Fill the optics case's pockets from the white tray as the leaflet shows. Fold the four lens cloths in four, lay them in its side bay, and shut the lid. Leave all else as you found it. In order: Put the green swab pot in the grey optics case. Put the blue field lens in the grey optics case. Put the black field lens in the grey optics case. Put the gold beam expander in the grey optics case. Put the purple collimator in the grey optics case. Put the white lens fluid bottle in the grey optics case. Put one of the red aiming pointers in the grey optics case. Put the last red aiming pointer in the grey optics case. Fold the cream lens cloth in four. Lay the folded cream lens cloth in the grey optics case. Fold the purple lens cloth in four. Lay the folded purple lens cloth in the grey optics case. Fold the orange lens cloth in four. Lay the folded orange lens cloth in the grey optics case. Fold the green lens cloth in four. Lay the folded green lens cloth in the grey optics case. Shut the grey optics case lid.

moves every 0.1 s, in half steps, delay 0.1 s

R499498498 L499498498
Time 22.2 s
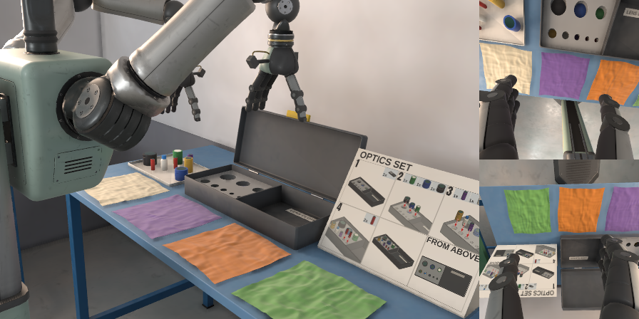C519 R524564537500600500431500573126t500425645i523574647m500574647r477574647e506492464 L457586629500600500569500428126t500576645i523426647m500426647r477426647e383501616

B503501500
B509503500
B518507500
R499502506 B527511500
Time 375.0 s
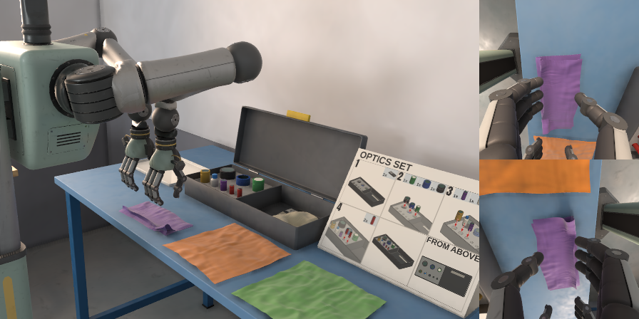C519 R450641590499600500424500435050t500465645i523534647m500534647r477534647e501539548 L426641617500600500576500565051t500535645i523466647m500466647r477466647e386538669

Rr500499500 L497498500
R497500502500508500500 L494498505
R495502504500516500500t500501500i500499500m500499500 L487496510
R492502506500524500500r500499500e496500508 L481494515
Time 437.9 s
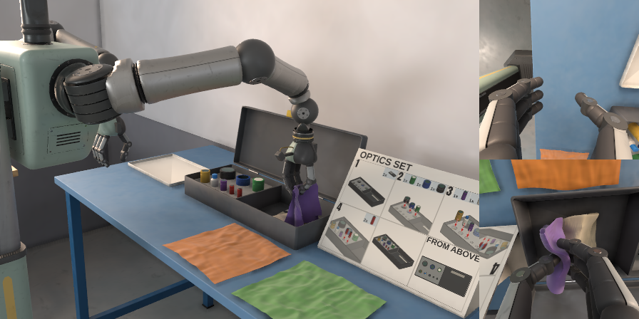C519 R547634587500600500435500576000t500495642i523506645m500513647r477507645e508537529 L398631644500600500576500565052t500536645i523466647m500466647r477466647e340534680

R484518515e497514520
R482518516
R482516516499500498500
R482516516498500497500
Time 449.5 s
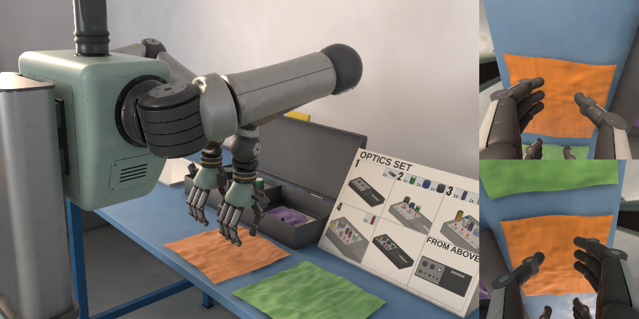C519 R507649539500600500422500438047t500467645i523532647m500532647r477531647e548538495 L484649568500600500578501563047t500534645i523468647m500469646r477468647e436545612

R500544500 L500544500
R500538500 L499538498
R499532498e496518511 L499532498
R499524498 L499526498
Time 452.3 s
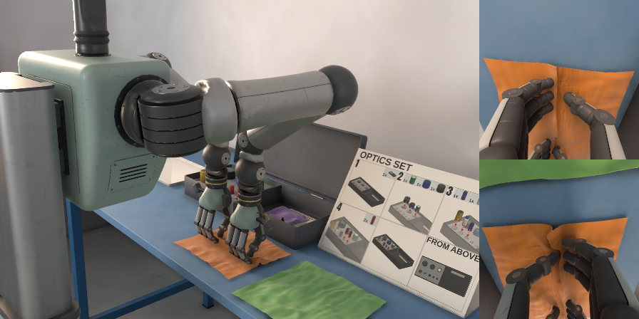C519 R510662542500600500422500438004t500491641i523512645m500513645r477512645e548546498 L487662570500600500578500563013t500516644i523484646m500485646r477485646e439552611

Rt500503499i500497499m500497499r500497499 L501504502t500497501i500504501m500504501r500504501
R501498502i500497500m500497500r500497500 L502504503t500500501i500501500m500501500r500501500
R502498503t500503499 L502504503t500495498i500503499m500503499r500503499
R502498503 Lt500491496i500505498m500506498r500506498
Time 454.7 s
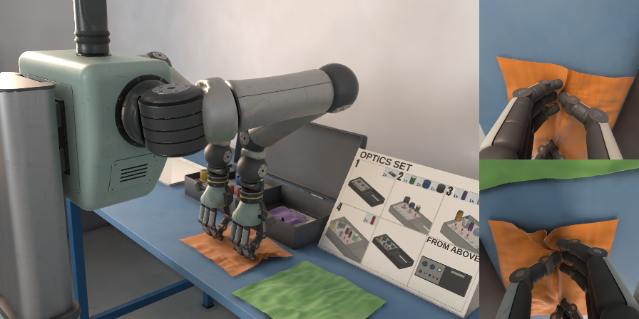C519 R511661543500600500422500438000t500494642i523505644m500511647r477506645e548545497 L488661572500600500578500563000t500507643i523496645m500490647r477496645e439552611

hold
R500500497t500505498 L500500500t500493497m500508498
R500504497497500502500t500501500i500502501m500496498r500501500 L500504500498498504500t500497499i500497501m500505499r500499501
R499506498t500494502i500506502m500499499r500505501 L497506500t500504501i500493502m500500499r500494502
R499504498t500492502i500507502m500501499r500506501 L497504500498500501500t500506501i500492502m500498499r500493501
R498502497t500491502i500506502m500502500r500506501 L496504498t500506501
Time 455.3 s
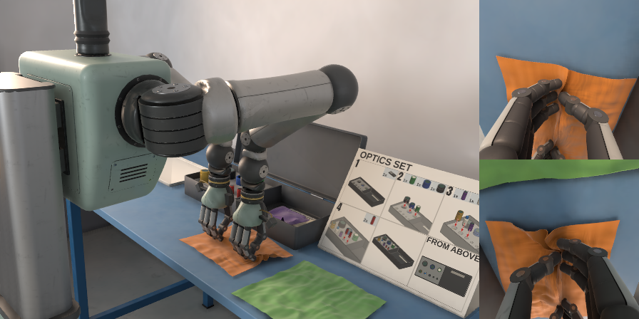C519 R511662543499600498422498438000t500493643i523507645m500511647r477507646e548545498 L488662572498600499577502563000t500508644i523494645m500490647r477494646e439552611

R495502496501500502500t500492502i500505501m500503501r500505501 L494504495t500509501i500494500m500495500r500493500
R491502495t500494501 L492504493t500508502i500496501m500497501r500496501
R492502493t500492501i500504500m500504500r500504500 L492504493t500511502i500493501m500495501r500495501
R492502493t500493501m500503500 L492504493t500510502m500497500r500497500
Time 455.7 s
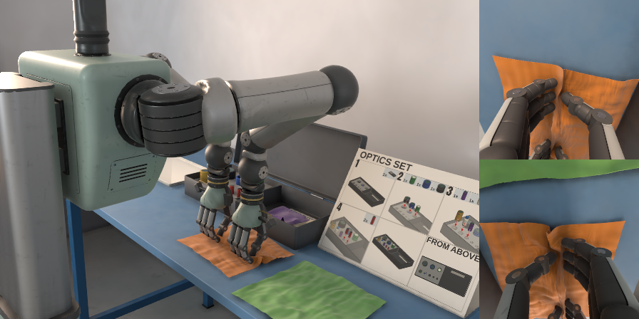C519 R510662542499600499422498437010t500485644i523514647m500513647r477514647e548546497 L487662571498600499577502563009t500513644i523487646m500486646r477487647e439552611

R492502493t500491501i500505500m500505500r500504500 L491504492t500512502i500492500m500495500r500494500
R492502493t500493501i500503500m500503500 L491504492i500494500m500497500r500496500
R492502493t500491501i500505500m500505500r500505500 L492506493t500512501i500493500m500495500r500495500
R492504493i500503500m500503500r500503500 L492506493t500511501i500498500
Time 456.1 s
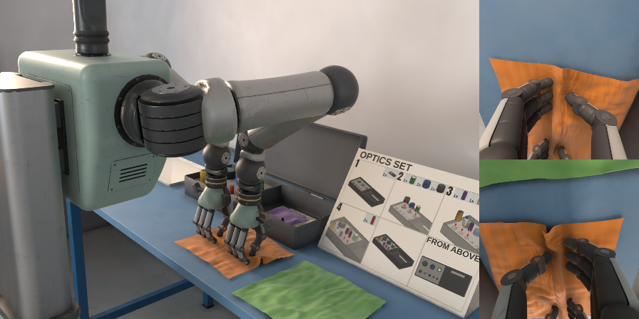C519 R509662541499600499422498438021t500479645i523518647m500518647r477518647e548546497 L486662570498600499578502563021t500521644i523480647m500482647r477482647e438553611

R492504493t500491500i500505500m500505500r500505500 L492506493t500512501i500498500m500495500r500496500
R492504493m500503500 L492504493t500511501i500498500m500496500r500496500
R492504493t500492500i500505500m500504500r500505500 L492504493t500511501i500497500m500496500r500496500
R492502493t500493501m500504500 L492504493t500511501i500496500m500495500r500495500
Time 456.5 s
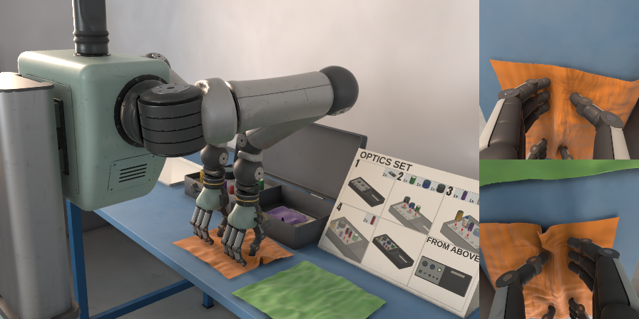C519 R508662540499600499422498437032t500472644i523523647m500522647r477523647e548546497 L485662569499600499578502563034t500529644i523477647m500477647r477477647e438553611

R492502493t500493501i500504500m500505500r500504500 L492504493t500510501i500496500r500496500
R492502493t500493501i500504500m500505500r500505500 L492504493t500510501i500495500m500495500r500495500
R492502493t500493501i500504500m500504500 L492504493
R494502495 L494504495t500506501
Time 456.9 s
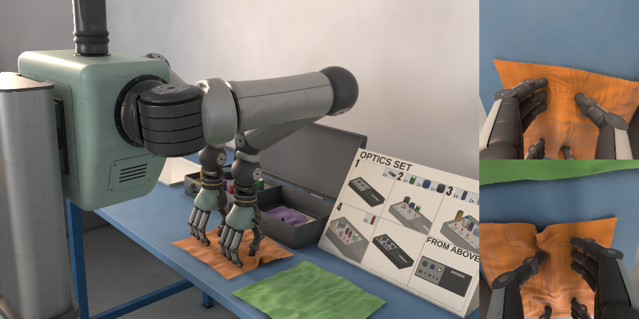C519 R506662539499600499422498438042t500467645i523527647m500527647r477527647e548546497 L483662568499600499578502563045t500535645i523473647m500473647r477473647e438553612

Rt500497500 Lt500499501i500502500m500502500r500503500
R500500500i500502500m500501500r500501500 L497502500t500492499i500505499m500505499r500505499
R501494502t500499500i500501500 L500496500t500487498i500507499m500507499r500507499
R502488503t500499500i500502500m500502500r500502500 L501490502t500490498i500505499m500505499r500504499
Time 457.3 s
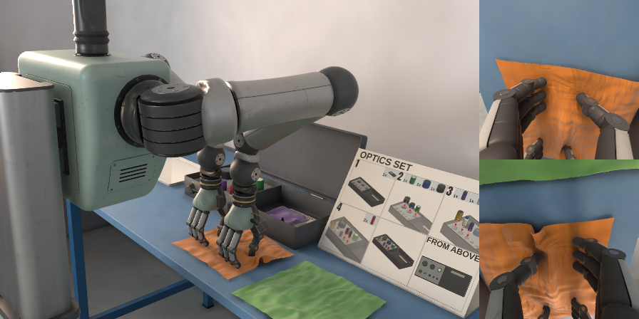C519 R506662539499600499422498437048t500463645i523530647m500530647r477530647e548546497 L483662568499600499578502563043t500535645i523474646m500474646r477474646e438553612

R506480505t500502500 L506480505r500503500
R505480504t500503500 L505480504t500505502i500492501m500492501r500492501
R501488502 Lt500506502i500491501
hold
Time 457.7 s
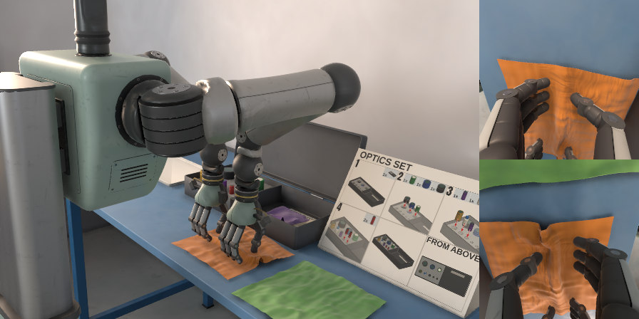C519 R507659540498600499422498438049t500464645i523531647m500531647r477531647e548544496 L484659569498600498578503563035t500528644i523476646m500476646r477476646e437551612

hold
Rt500501500
R503500500 L503500500r500499500
R507500502 L507500502
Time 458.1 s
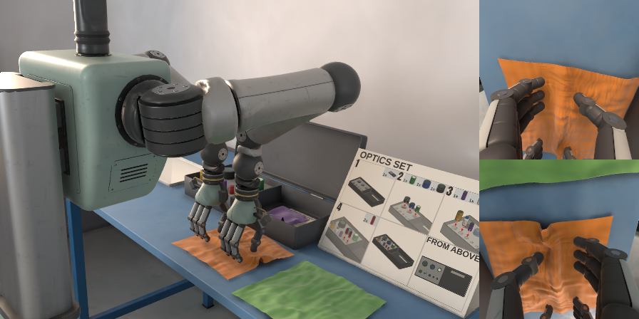C519 R507658540498600499422498437047t500466645i523531647m500531647r477531647e548544496 L484659569498600498578503563046t500533645i523469647m500469647r477469647e437551612

R511502504 L511500504
R515502506 L515502506
R513504507 L515504506
R509506505e496500505 L511506504
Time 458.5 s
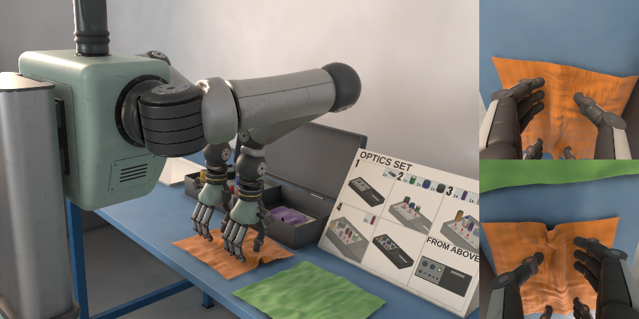C519 R510659542498600499422498438047t500466645i523531647m500531647r477531647e549544496 L487659570498600498577503563047t500533645i523469647m500469647r477469647e439551611

R507506502 L508508504500500500500
R508506504500500500500 L508506504
R507508502 L507506502
R503508500 L502508499
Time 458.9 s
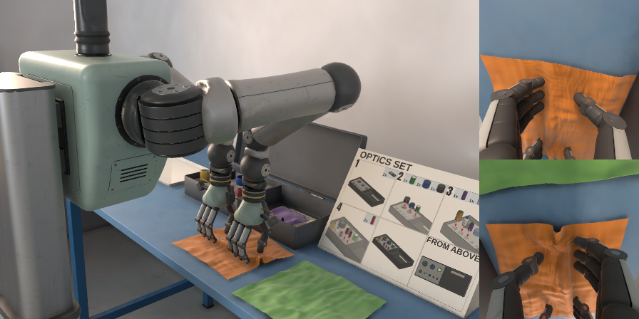C519 R512661543498600498422498438047t500466645i523531647m500531647r477531647e548545496 L490661571498600498577503563047t500533645i523469647m500469647r477469647e440552610

R499508498 L497510500
R497506500 L497508500
L496508498t500501500
hold
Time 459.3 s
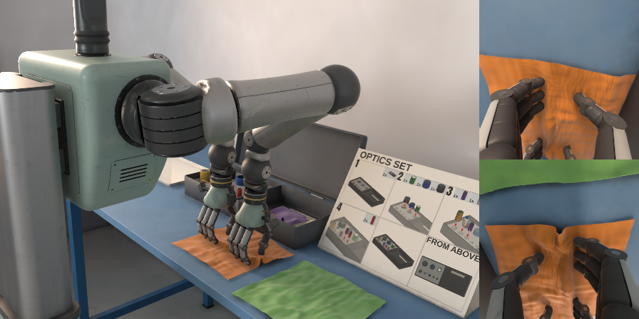C519 R513662543499600499422498438047t500466645i523531647m500531647r477531647e548545496 L490662571499600499578502563046t500532645i523469647m500469647r477469647e440553610

R499506498 Lt500502500
hold
R498504497
Rt500502501i500498500m500499500r500499500 Lt500499501i500502500m500502500r500502500
R499504498t500503500m500498500r500498500 L497506500t500497501
R500504500t500507499i500496499m500495499r500495499 L498506501t500493499i500504499m500504499r500505499
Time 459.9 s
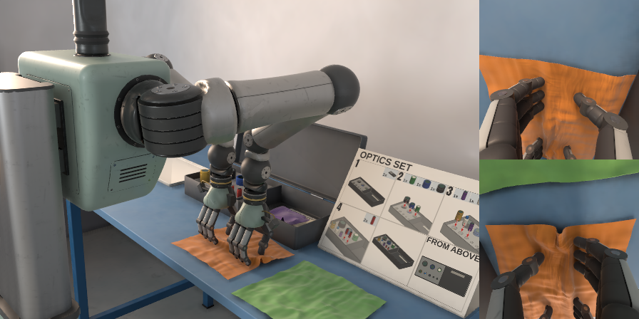C519 R513662543499600499422499438046t500467645i523531647m500531647r477531647e548545496 L490662571499600499578502563046t500533644i523469647m500469647r477469647e440553610

R500504500t500512498i500494499m500493499r500493499 L498508501t500488498i500507499m500507499r500507499
R500504500t500512498i500493499m500493499r500493499 L498508501t500488498m500507499r500507499
Rt500510498i500494499m500494499r500494499 L497506500t500490498i500506499m500506499r500506499
R502502499t500508498i500494499m500494499r500494499 L498504501t500493498i500506499m500506499r500506499
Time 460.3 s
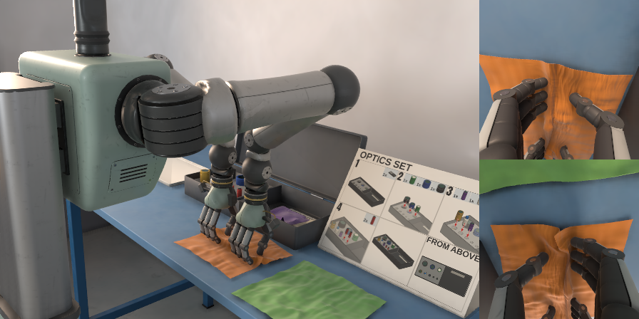C519 R513662544499600499422498437031t500476643i523526646m500525646r477525646e548545496 L491662572499600499578502563031t500524643i523474646m500475646r477475646e440553610

R503502500t500506499i500494499m500495499r500495499 L500504503t500494499i500506499m500505499r500505499
Rm500495500r500495500 L501504502i500504500m500504500r500504500
R501500502t500504500i500496500m500496500r500496500 L501502502t500496500i500504500m500504500r500503500
R501500502t500504500i500497500m500496500r500496500 L500502503t500497500r500503500
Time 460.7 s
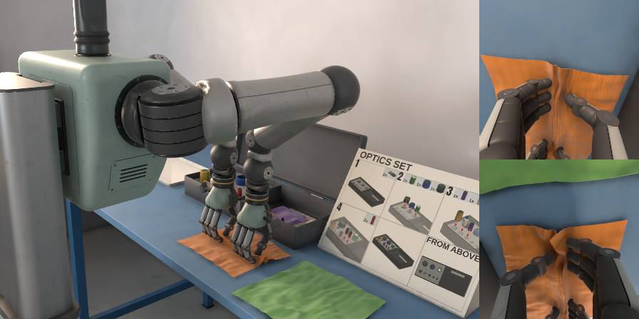C519 R514662544498600498422498438018t500483642i523519645m500519645r477519645e548546496 L491662572498600498578503563018t500516641i523481645m500481645r477481645e440553610

R501500502t500504500i500496500m500496500r500496500 L500502503t500497500i500503500m500503500r500503500
R501500502t500502500 L500502503t500497500i500503500m500503500r500503500
Rt500500501i500498501 Lt500499501i500502501
Rt500498502i500500501m500500501r500500501 Lt500501501m500501501r500501501
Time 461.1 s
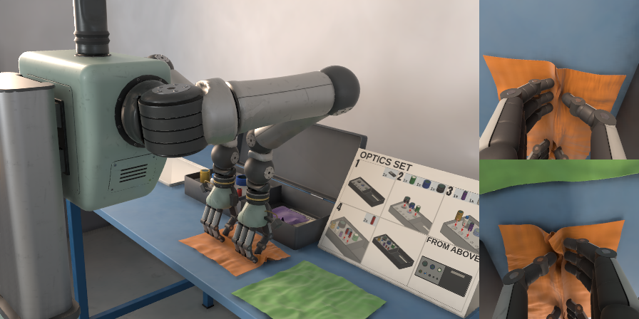C519 R514662544498600498422497437010t500487642i523515645m500515645r477515645e548546497 L492662573498600498578503563010t500513641i523484644m500485645r477485645e441553610

Rt500497502 Lt500503502i500499501m500500501r500500501
Lt500504502i500499501m500499501r500499501
R500502500t500499501i500499500m500499500r500499500 L498504501t500502502i500500501m500500501r500500501
R503502500t500500501 L501504502t500498500i500502500m500502500r500502500e508496497
R504502502t500502500i500498500m500498500r500498500 L502504503t500495498i500504499m500504499r500504499e508496497
